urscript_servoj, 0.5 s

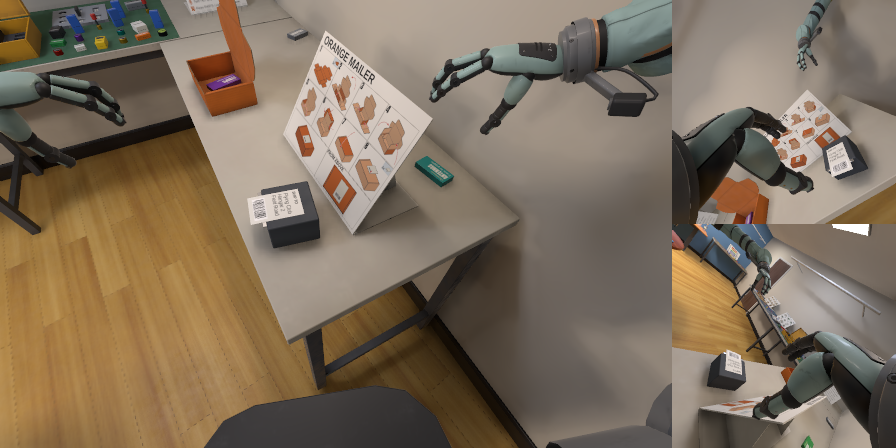R joints 114 97 -110 109 -26 45 97, 459 -247 345, 18 39 -91, 38 82 43, 76, tips 13 -5 104, 18 83 105, 3 83 105. L joints 53 91 -37 108 -56 55 119, 461 236 347, 18 -38 -91, -38 83 -42, 69, tips 13 2 104, 18 -80 105, 3 -80 105. Torso joints 288. Base. Head -8 49. Camera 110 -16 588, 59 -10 -80, -15 -99 1
servoj([1.9824, 1.7002, -1.9260, 1.9096, -0.4511, 0.7827, 1.6996]) # right
rq_move(16) # right
set_thumb([0.013, -0.005, 0.104]) # right
set_index([0.018, 0.083, 0.105]) # right
set_middle([0.003, 0.083, 0.105]) # right
servoj([0.9334, 1.5854, -0.6413, 1.8909, -0.9743, 0.9517, 2.0764]) # left
rq_move(35) # left
set_thumb([0.013, 0.002, 0.104]) # left
set_index([0.018, -0.080, 0.105]) # left
set_middle([0.003, -0.080, 0.105]) # left
set_torso([0.288])
set_base([0.000, 0.000, 0.0000])
set_head([-0.1480, 0.8472])

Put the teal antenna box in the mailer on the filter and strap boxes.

servoj([1.9902, 1.7015, -1.9271, 1.9204, -0.4583, 0.7729, 1.7150]) # right
rq_move(15) # right
servoj([0.9216, 1.5936, -0.6337, 1.8907, -0.9609, 0.9535, 2.0621]) # left
set_thumb([0.013, 0.001, 0.104]) # left
set_base([0.006, -0.052, 0.1074])
